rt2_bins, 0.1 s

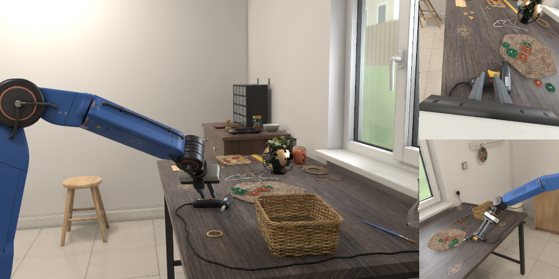R 917 271 50, 30 68 -67, 93 -36 6, 26. Camera 683 -1133 462, 17 97 -15, 98 -18 -2

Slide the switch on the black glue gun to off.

0 129 129 127 128 128 128 203
